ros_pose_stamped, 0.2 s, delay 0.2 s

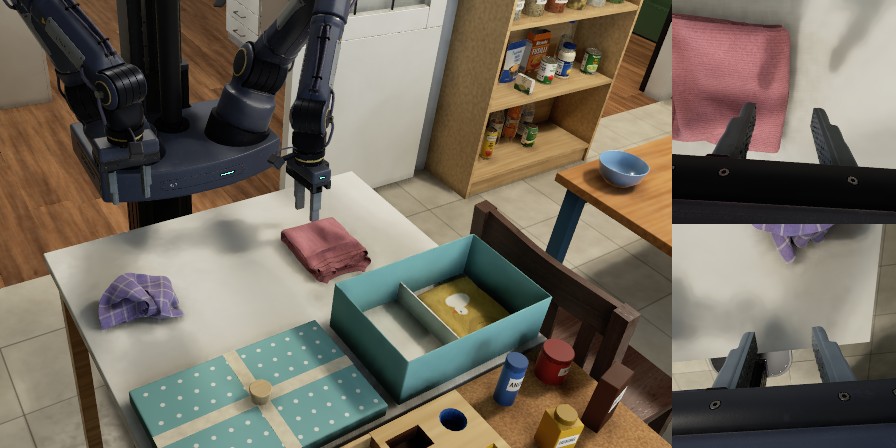R 382 -241 172, 0 0 -100, -1 -100 0, 50. L 429 136 58, 9 0 -100, -99 -4 -9, 50. Base. Camera 1499 -562 945, -66 48 -58, 53 84 10
right_pose: {position: {x: 0.3823, y: -0.2406, z: 0.1722}, orientation: {x: -1.000, y: 0.004, z: -0.001, w: 0.001}}
right_gripper: {position: 0.0497}
left_pose: {position: {x: 0.4294, y: 0.1360, z: 0.0583}, orientation: {x: -0.719, y: 0.694, z: -0.034, w: 0.033}}
left_gripper: {position: 0.0502}
base: {forward: 0.0000, left: 0.0000, turn_left: 0.000}

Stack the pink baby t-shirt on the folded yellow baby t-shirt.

right_pose: {position: {x: 0.3822, y: -0.2406, z: 0.1723}, orientation: {x: -1.000, y: 0.004, z: -0.001, w: 0.001}}
left_pose: {position: {x: 0.4307, y: 0.1368, z: 0.0275}, orientation: {x: -0.715, y: 0.697, z: -0.033, w: 0.036}}
base: {forward: -0.0001, left: 0.0000, turn_left: 0.000}
